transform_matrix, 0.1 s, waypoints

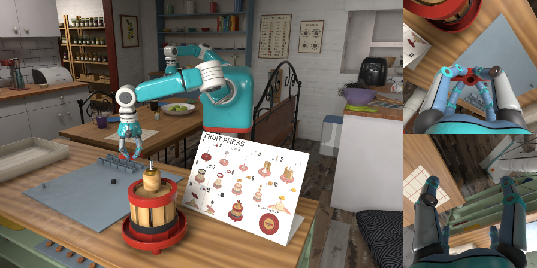R 394 -280 319, 0 0 -100, 0 100 0, 126, tips 0 -73 123, 72 0 123, 0 72 123, -72 0 123. L 307 669 224, 0 0 -100, 42 91 1, 22, tips 0 16 122, 15 0 122, 0 -20 123, -22 0 123. Base. Camera -94 1620 632, 15 -94 -31, -99 -15 0
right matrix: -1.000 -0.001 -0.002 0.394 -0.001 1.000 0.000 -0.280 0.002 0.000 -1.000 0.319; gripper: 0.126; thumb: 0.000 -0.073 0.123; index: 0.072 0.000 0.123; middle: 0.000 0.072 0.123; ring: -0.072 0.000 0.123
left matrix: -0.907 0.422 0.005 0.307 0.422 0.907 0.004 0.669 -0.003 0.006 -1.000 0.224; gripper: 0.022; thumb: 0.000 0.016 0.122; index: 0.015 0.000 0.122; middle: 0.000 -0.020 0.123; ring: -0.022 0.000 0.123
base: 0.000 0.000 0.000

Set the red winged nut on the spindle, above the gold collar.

right matrix: -1.000 -0.001 -0.001 0.394 -0.001 1.000 0.000 -0.281 0.001 0.000 -1.000 0.319
left matrix: -0.903 0.430 0.004 0.273 0.430 0.903 0.004 0.705 -0.002 0.005 -1.000 0.249; gripper: 0.007; thumb: 0.000 0.003 0.115; index: -0.003 -0.002 0.112; middle: 0.000 0.004 0.110; ring: 0.000 -0.001 0.112
